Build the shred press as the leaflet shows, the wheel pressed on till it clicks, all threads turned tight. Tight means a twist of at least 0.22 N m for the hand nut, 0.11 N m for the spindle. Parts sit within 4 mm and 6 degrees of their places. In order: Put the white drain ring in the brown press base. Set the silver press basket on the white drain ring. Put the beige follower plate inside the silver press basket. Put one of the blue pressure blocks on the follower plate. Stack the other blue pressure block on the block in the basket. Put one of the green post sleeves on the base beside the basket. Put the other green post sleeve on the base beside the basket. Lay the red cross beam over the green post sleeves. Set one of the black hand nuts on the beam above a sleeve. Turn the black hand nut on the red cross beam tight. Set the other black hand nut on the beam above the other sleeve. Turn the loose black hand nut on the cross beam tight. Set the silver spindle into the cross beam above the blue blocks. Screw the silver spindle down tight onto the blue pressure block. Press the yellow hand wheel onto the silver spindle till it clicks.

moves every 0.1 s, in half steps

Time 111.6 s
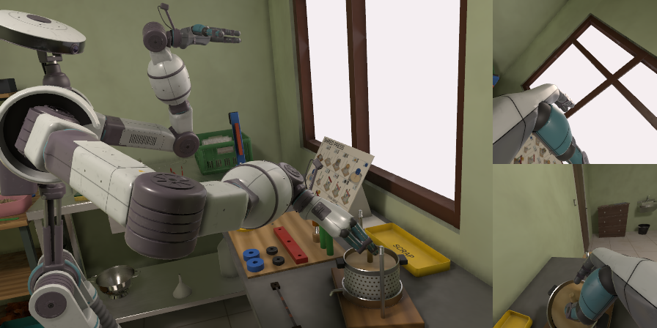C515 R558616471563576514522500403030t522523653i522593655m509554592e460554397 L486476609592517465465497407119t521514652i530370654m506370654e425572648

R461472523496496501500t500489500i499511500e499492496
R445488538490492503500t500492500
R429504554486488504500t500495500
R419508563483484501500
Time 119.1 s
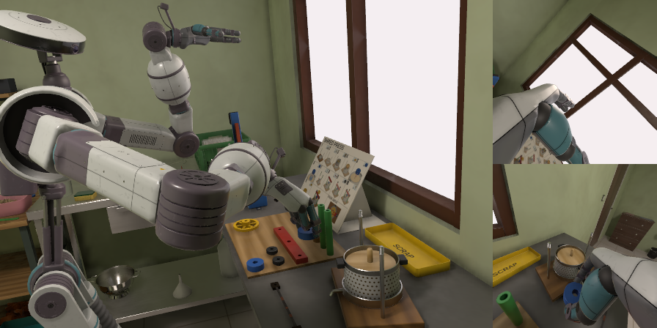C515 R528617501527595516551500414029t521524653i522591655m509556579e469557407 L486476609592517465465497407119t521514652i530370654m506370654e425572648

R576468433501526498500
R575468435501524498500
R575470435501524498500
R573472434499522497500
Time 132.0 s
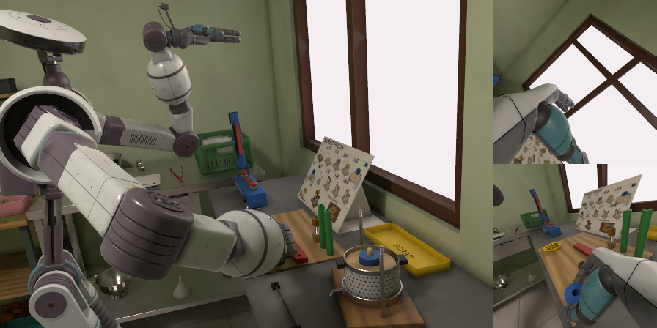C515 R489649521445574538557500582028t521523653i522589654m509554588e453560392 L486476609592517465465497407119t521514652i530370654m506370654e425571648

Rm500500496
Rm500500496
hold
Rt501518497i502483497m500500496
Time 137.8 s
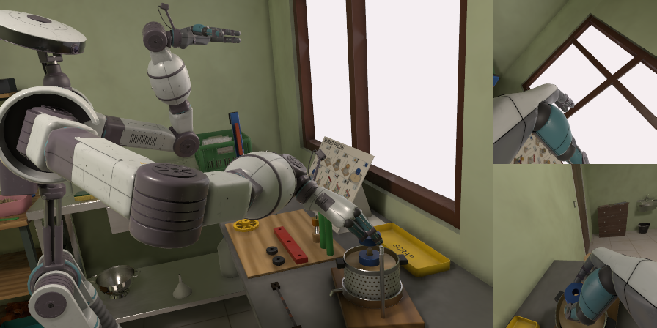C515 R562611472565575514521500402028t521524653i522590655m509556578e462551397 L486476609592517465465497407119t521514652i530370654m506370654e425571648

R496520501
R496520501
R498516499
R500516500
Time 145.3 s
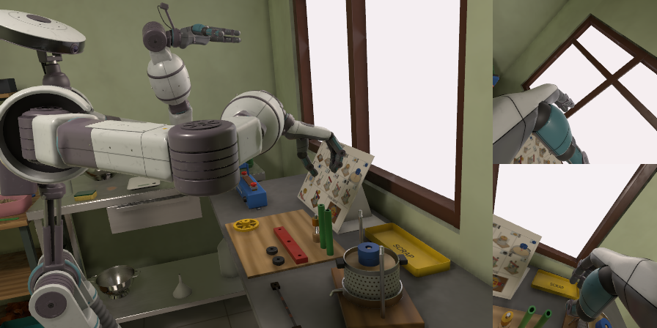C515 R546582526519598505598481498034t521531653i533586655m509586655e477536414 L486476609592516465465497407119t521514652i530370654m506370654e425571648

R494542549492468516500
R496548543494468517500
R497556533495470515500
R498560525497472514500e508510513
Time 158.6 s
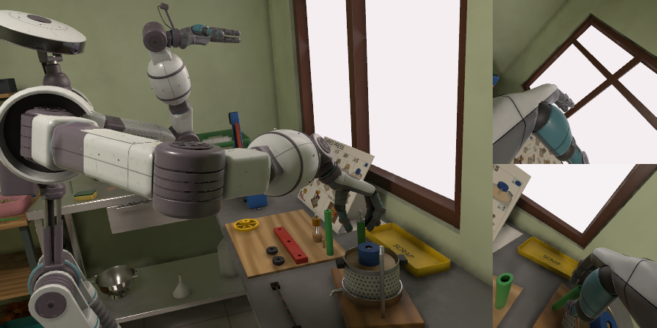C515 R563617499502600496600498510034t522530653i533585655m509585654e470543405 L486476609592517465465497407119t521514652i530370654m506370654e425571648

R500480500t500499500i500501500m500501500
R500458500
R500438500
R498434499
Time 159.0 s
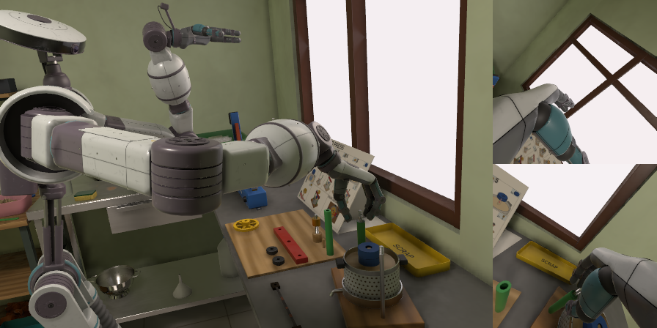C515 R563608499502600497599498510036t521530653i533586655m509586654e470541404 L486476609592517465465497407119t521514652i530370654m506370654e425571648

R500438500e499476496
R499450504500498500500
R493464515500494500500
R487474525500488500500
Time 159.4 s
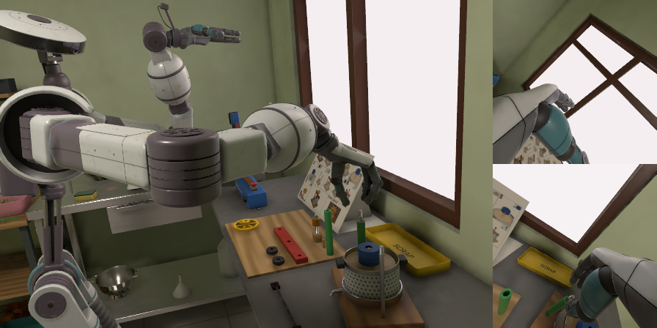C515 R562598501503600497599498513036t521530653i533586655m509586654e470537403 L486476609592517465465497407119t521514652i530370654m506370654e425572648

R479480537499480502500
R473484548501472503500
R472490552501468503500
R473500548501466503500
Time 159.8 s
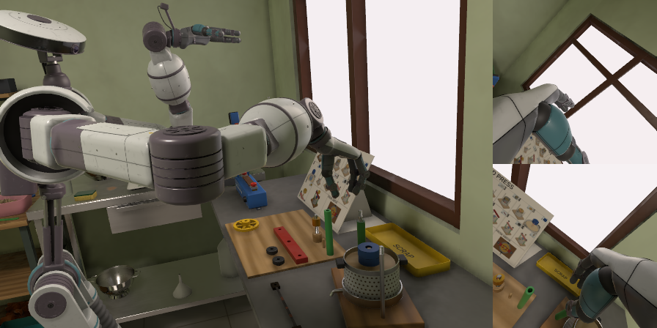C515 R557595510502600497595499530036t521530653i533586655m509586654e471537404 L486476609592516465465497407119t521514652i530370654m506370654e425571648

R474510546503466503500e504498506
R476516547503466503500
R476524545501466503500
R477534543501470503500
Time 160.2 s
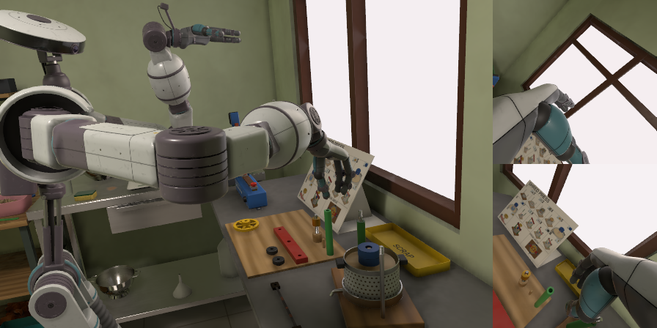C515 R552598520501600498584500554036t521530653i533586655m509586654e472537407 L486476609592517465465497407119t521514652i530370654m506370654e425571648

R481532536504478501500
R487528525504484501500
R492524512
R496520505500498500500
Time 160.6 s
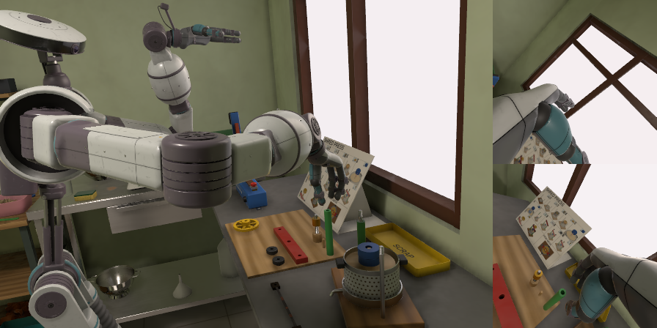C515 R548605526500600500577500564036t521530653i533586655m509586654e473540408 L486476609592517465465497407119t521514652i530370654m506370654e425571648

R499516502
R500516500
R500510500
R500504500
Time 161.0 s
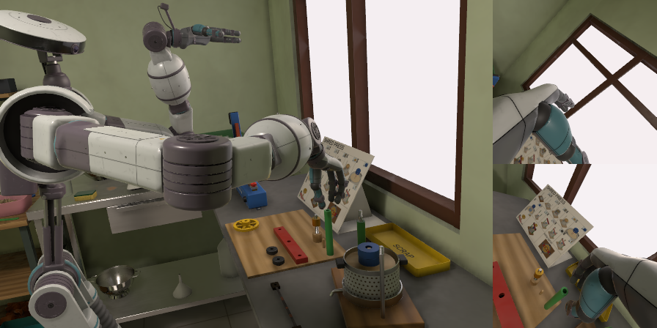C515 R548607526500600500577500564036t521530653i533586655m509586654e474541409 L486476609592517465465497407119t521514652i530370654m506370654e425572648

hold
hold
R496510511
R492522523
R492532525e511508517
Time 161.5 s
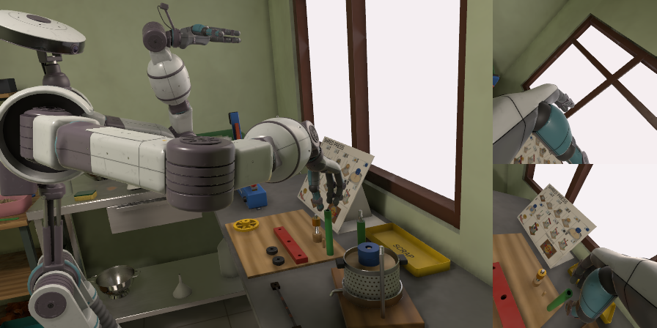C515 R547611529500600500577500564036t521530653i533586655m509586654e474543410 L486476609592517465465497407119t521514652i530370654m506370654e425572648

R496536518e508508513
R499538508e504512508
R499536502e503512505
R500528500
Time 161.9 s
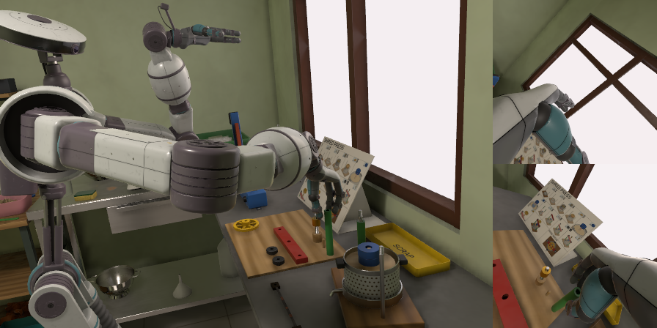C515 R547618531500600500577500564036t521530653i533586655m509586654e476545412 L486476609592517465465497407119t521514652i530370654m506370654e425572648

R500518500
R500510500
hold
hold
hold
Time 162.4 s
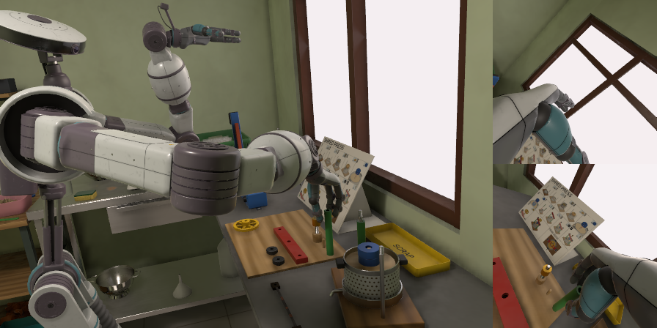C515 R547620531500600500577500564036t521530653i533586655m509586654e476546413 L486476609592517465465497407119t521514652i530370654m506370654e425571648

Rt500503500i500496500m500497500
Rt500504500i500495500m500495500
Ri500495500m500495500
Rt500503500i500495500m500495500
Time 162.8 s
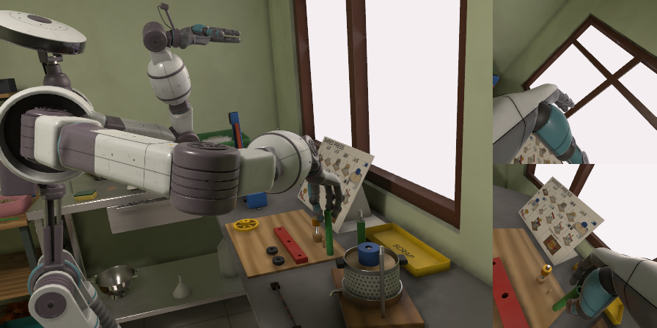C515 R547620531500600500577500564027t522533653i533581655m509581654e476546413 L486476609592517465465497407119t521514652i530370654m506370654e425571648

Rt500503500i500495500m500495500
Rt500503500i500494500m500495500
Rt500503500i500494500m500495500
Rt500503500i500494500m500495500
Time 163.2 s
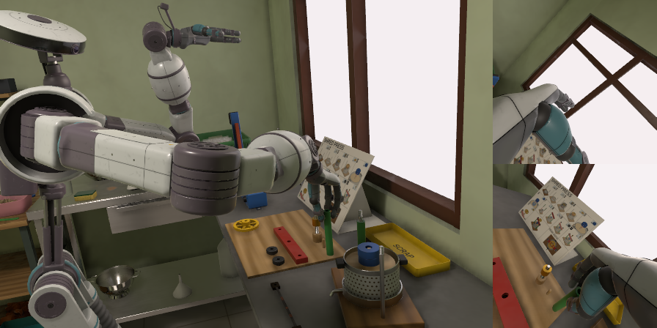C515 R547620531500600500577500564018t522536653i533574655m509575655e476546413 L486476609592517465465497407119t521514652i530370654m506370654e425571648

Rt500504500i500494500m500495500
Rt500499500i500494500m500500499
Ri500494499m500501499
Rt500506499i500497499m500496499
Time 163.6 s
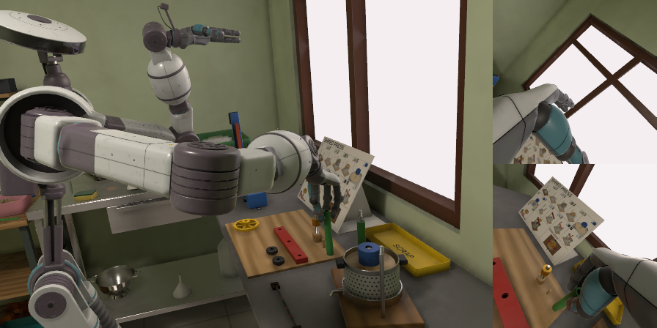C515 R547620531500600500577500564015t522536653i534567655m509575654e476546413 L486476609592517465465497407119t521514652i530370654m506370654e425571648

Rt501519495i499493497m499490497
Rt502525492i498491496m499487495
Rt501519494i498493497m499489495
Rt501520493i498493497m499487494
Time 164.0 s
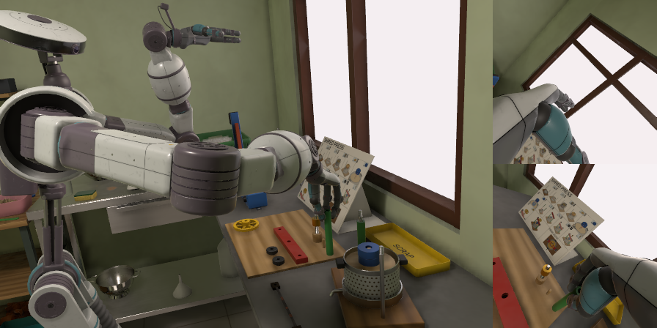C515 R547620531500600500577500564008t523540652i533565653m509574655e476546413 L486476609592517465465497407119t521514652i530370654m506370654e425571648

hold
hold
R500476500
R500452500
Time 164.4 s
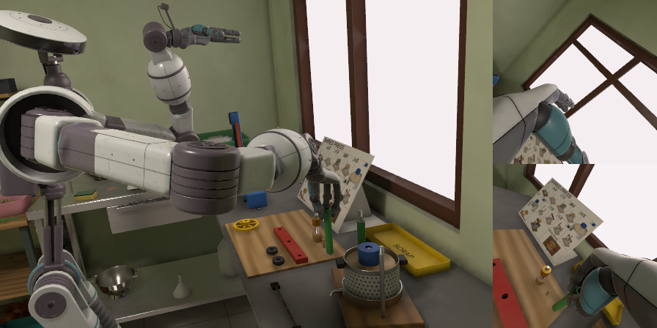C515 R547617531500600500577500564008t523541652i533565653m509574655e476545412 L487476609592517465465497407119t521514652i530370654m506370654e425572648

R500430500t500521493m499486493
R499422497500502500500t500519494i499494498m499486494
R504410489503506492500t500522493i498492497m499485493e491468482
R512408477505512485500t500525491i498491496m499483492e482468471
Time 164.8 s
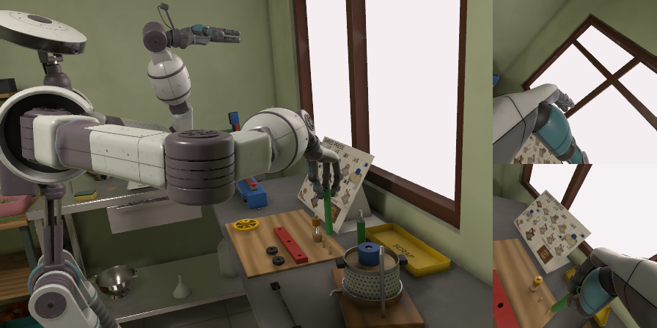C515 R548599529504600501579496561007t523541652i533564653m508573655e475540410 L486476609592516465465497407119t521514652i530370654m506370654e425571648

R519416462508518477500t501528489i498490495m499482491e471478461
R524430455510518472500
R530446449508518469500t500529489i498490496m500480490
R534458442508520471500i497492497
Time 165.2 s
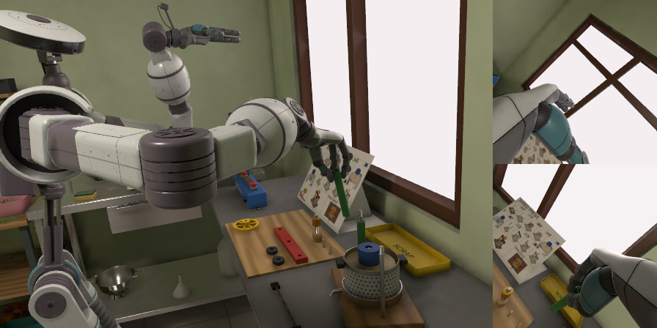C515 R555585519525597506584475549005t523542652i533562652m508574655e468537401 L486476609592517464464497407119t521514652i530370654m506370654e425572648

R540466431508524475500
R544474420508528482500
R536476407505530491500e465490465
R525474396505530497500e462484464
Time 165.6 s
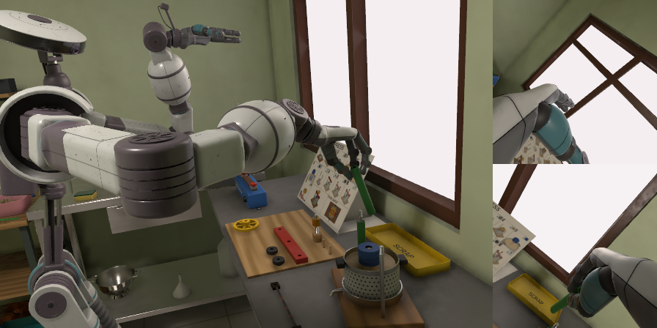C515 R563579501536593504589464529006t522542652i532563653m508574655e460536393 L487476609592517464464497407119t521514652i530370654m506370654e425572648

R511466394504530499500e457484460
R501466397504532501500t500525491i499493497e458486462
R498460400504530506500t500526490e463484471
R499456404505528510500t500528489i499492497m499478489
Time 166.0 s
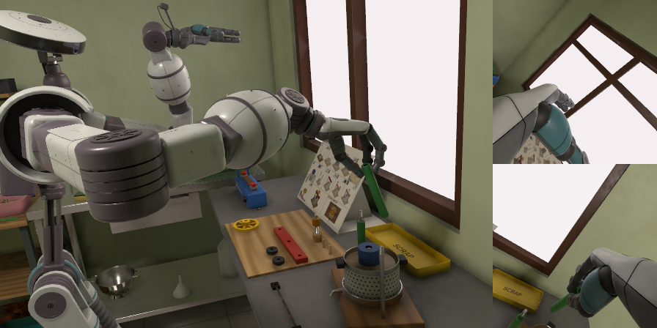C515 R564570478534594500594466507006t522542652i533562653m509574655e451533385 L486476609592516465464497407119t521514652i530370654m506370654e425571648

R498458413504526520500
R499462422503524528500i498493497
R500462426502520532500
R499464428501518534500
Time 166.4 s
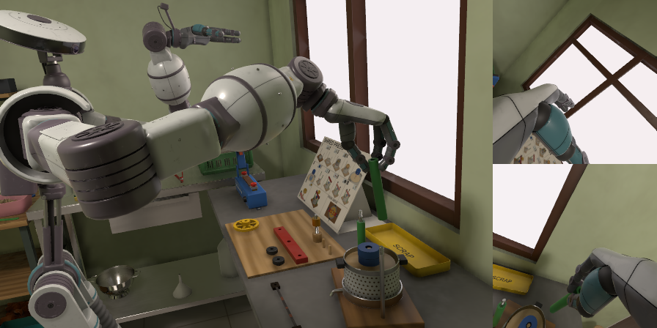C515 R563563461515599498598485490006t522542652i533562653m510574656e448530383 L486476609592517465465497407119t521514652i530370654m506370654e425572648

R497464434502516530500
R497466440502512524500
R497474448499508515500i498495497m497477487
R496480461499504508500t500526490i499496498m497478488
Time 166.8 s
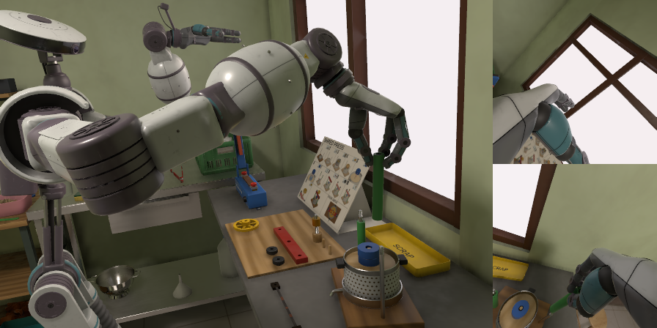C515 R562557450500600499598500483005t522542652i533562653m508574655e448528383 L486476609592517465465497407119t521514652i530370654m506370654e425572648

R498494476t499522492i499497499m499479489
R499506491t497516494i500500501m503481490
R501516498
R502516501t496516494i500499499
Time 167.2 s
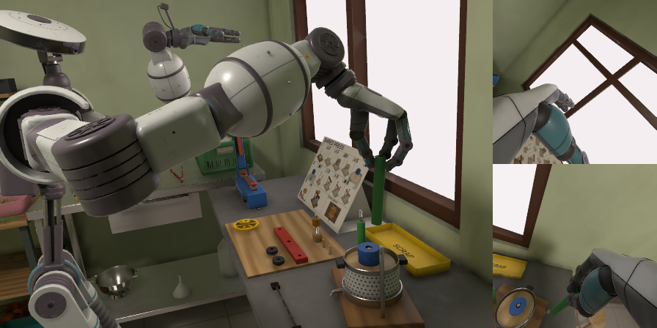C515 R561557446498600499598501482004t523543652i533562653m506574655e447528382 L486476609592517465465497407119t521514652i530370654m506370654e425572648

R502510501
R500504500
Rt495517494i500501500
hold
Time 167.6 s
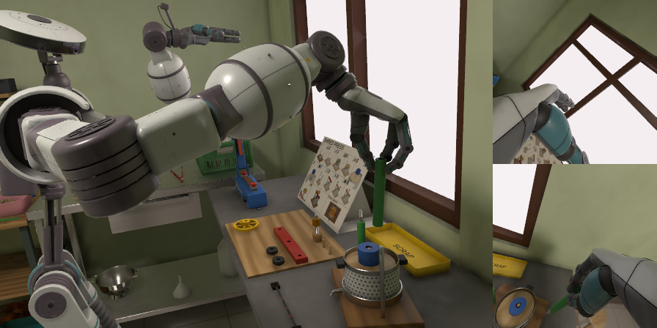C515 R561559446498600499598501482004t523543652i533561652m506574655e447529382 L486476609592517465465497407119t521514652i530370654m506370654e425571648

hold
hold
R499512504499500497500
R496524505497500497500
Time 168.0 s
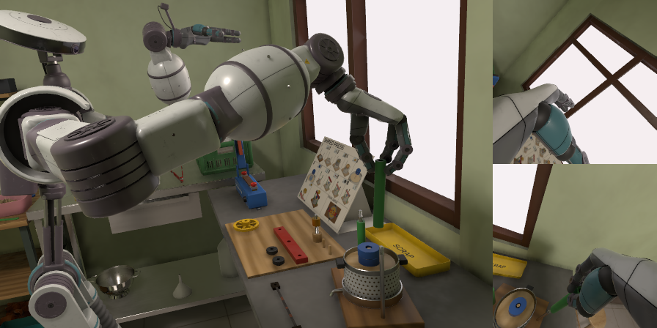C515 R561561447499600498598500482004t523543652i533561652m506574655e447529382 L486476609592517465465497407119t521514652i530370654m506370654e425571648

R494532506497500497500
R493532508497500495500
R493530508497500495500t494517494i500501501
R496524505497500495500
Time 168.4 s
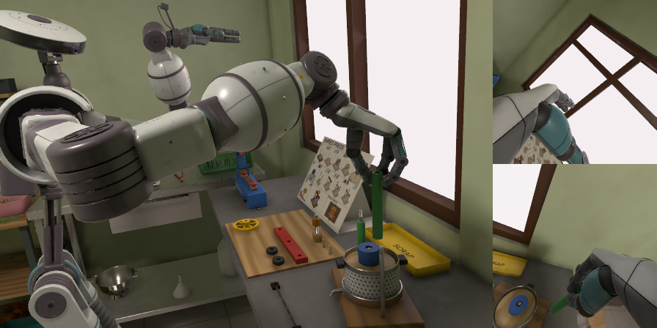C515 R560567448503600496598497482005t522543652i533561652m506574655e445530381 L486476609592517465465497407119t521514652i530370654m506370654e425571648

R499518502
R503512499
R503510497
R503508497
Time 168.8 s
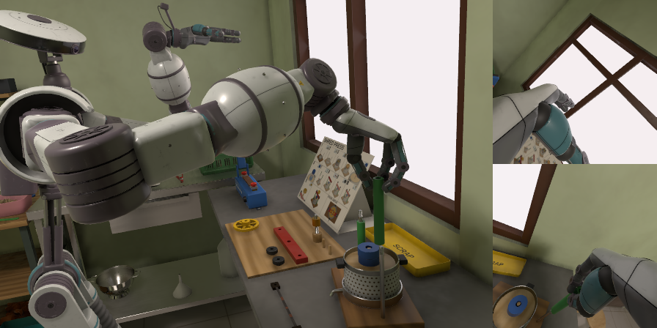C515 R560570448504600496598496482005t522542652i533561652m506574655e445530380 L486476609592517465465497407119t521514652i530370654m506370654e425571648

R503508499
R503508499
R503508499
R501508496
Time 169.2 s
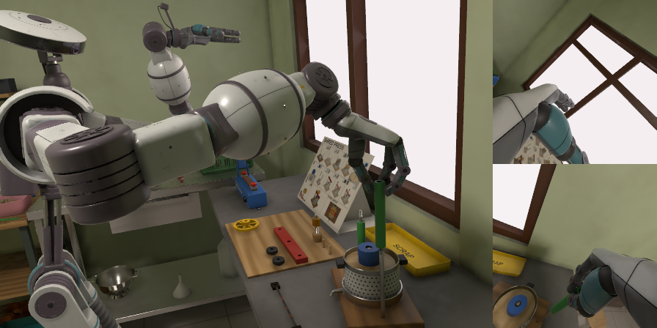C515 R561572448504600496598496482005t522542652i533561652m506574655e445531380 L486476609592517465465497407119t521514652i530370654m506370654e425571648

R501510498t494518494i500503501
R500512500
R499510502
R499506502
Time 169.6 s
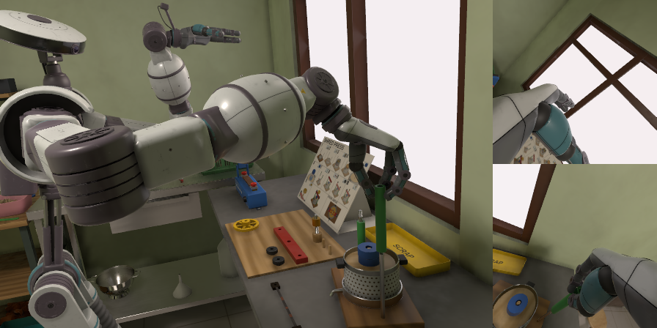C515 R561574448503600496598496482005t521542652i532562652m506575655e444531380 L486476609592517465465497407119t521514652i530370654m506370654e425571648

hold
R500502500t495519493i500501501m501479489
hold
Rt495520492m501478488
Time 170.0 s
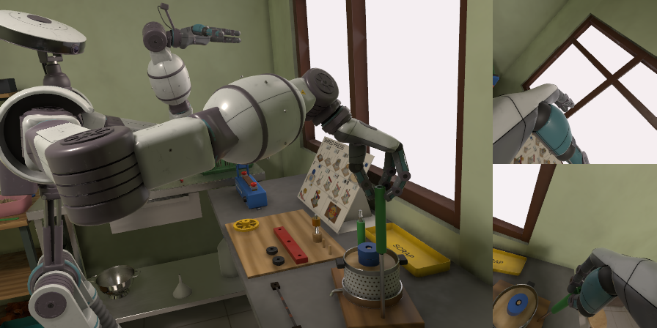C515 R561574448504600496598496482006t520542652i532562653m507575655e444531380 L486476609592517465465497407119t521514652i530370654m506370654e425571648

R500502500
R500518500t496522492i500501500
R500538500
R500556500t500524492m496479489e500500500
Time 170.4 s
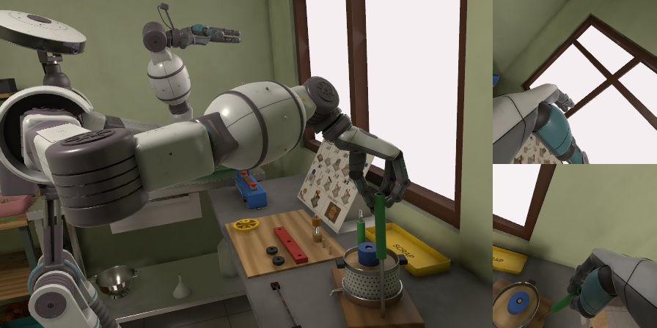C515 R561580448503600496598496482007t516540652i532561653m512575655e444532380 L486476609592517465465497407119t521514652i530370654m506370654e425572648

R501564498
R501566498
R500570500t502525491m497477487
R500570500t503526491m497476487
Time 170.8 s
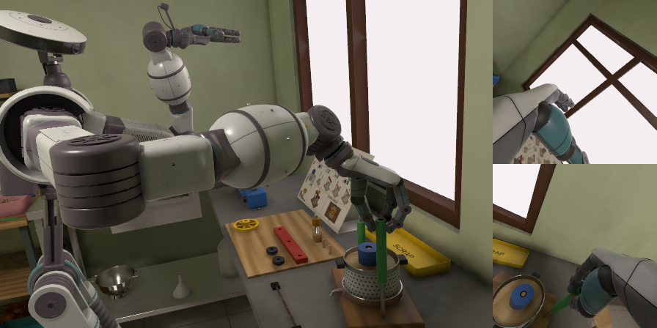C515 R561593447503600496598496482007t517541652i532562653m509575655e444533380 L486476609592517465465497407119t521514652i530370654m506370654e425571648

R500568500i500499500m498476487
R500568500t501525491i500498499m502475486
R503568499t496523490i498490495m506476486
R503564499t494523491
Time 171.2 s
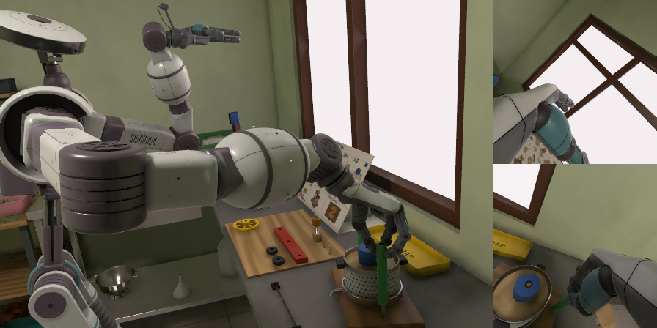C515 R561610447503600496598496482003t523543652i532559651m508575655e445535381 L486476609592517465465497407119t521514652i530370654m506370654e425571648

R502556501t494524490i498493497m501477487
R499540502t497524491i499500500m497478489
R500524500t499519494i501506503m496481492
Rt501519494m496478490
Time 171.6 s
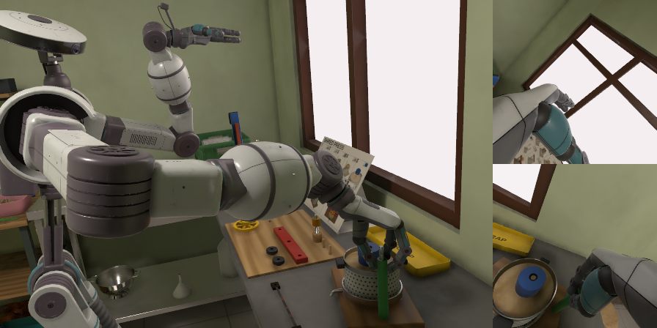C515 R561617448503600496598496482004t518542652i531558651m508576655e446537382 L486476609592517465465497407119t521514652i530370654m506370654e425571648

R501504498t501520493i501503501m499476488
Rt501521493i500501500
Rt500518494i501502501m499477489
Rt499514496m502483492
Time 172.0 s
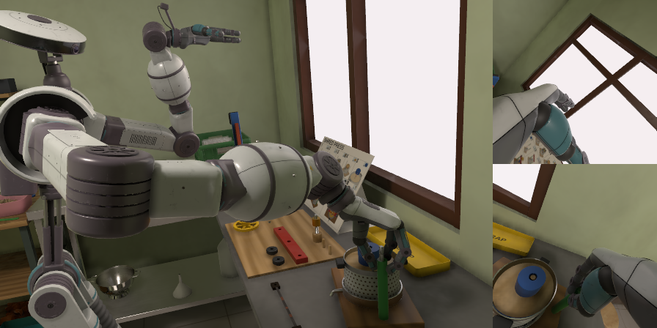C515 R561617447504600496598496482004t520542652i532559651m506574655e446537382 L486476609592517465465497407119t521514652i530370654m506370654e425571648

Rt499505499i500499500m501495498
Rt499500500i499500500m499500500
Rt499500500i500501500m499501500
Rt499499500i500502500
Ri500502500m500501500
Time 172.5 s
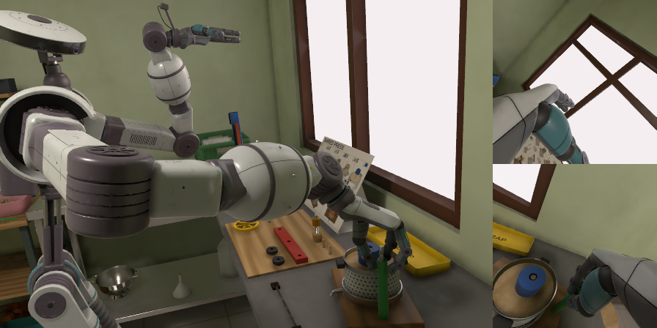C515 R561617447504600496598496482007t520540653i532559651m506577656e446537382 L486476609592517465465497407119t521514652i530370654m506370654e425572648

R500500500t499497499i500505500m499502499
R500500500t500493499i501514501m500507499
Rt501490500i502521502m501511499
Ri502527503m502508500
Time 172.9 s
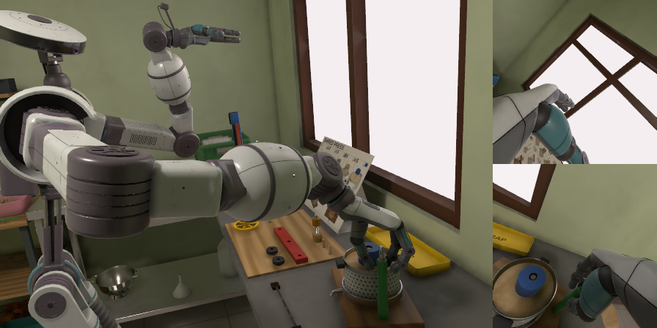C515 R561617447504600496598496482028t520532652i533576653m507586654e446537382 L486476609592517465465497407119t521514652i530370654m506370654e425571648

Rt501496501i501515502m502502500
Rt501500501i500505501m502498500
hold
hold
hold
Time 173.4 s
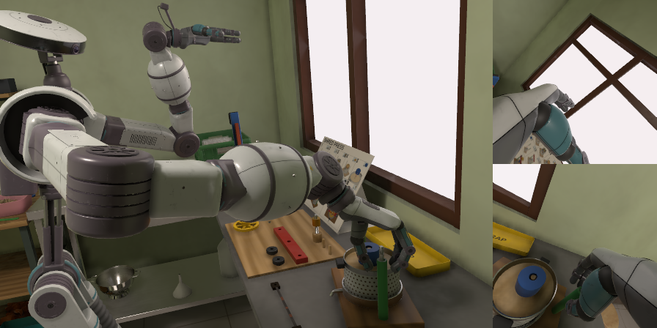C515 R561617447504600496598496482034t521531653i533586654m509585655e446537382 L486476609592517465465497407119t521514652i530370654m506370654e425571648

R500476500t500498500i500501501m500501500
R500452500t500495500i500505501m500505500
R499432502t500491500i500508500m500508500
R497428508t500489500i500510500m500511500
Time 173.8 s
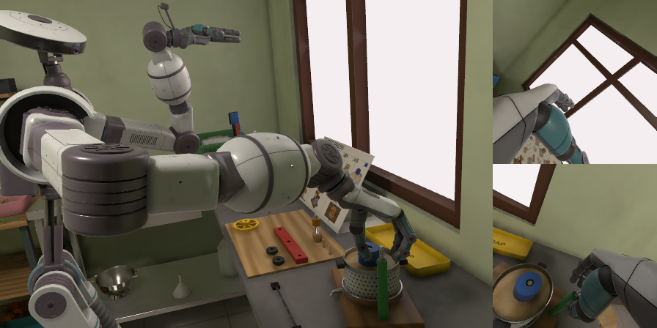C515 R561609448504600496598496482043t521526654i533590655m509590655e445536381 L486476609592517465465497407119t521514652i530370654m506370654e425571648

R502442530501498503500t500489500i500511500m500511500e514486509
R505470554t500489500i500511500m500511500e529494520
R506492570503498503500t500491500i500508500m500508500
R505508573503498503500
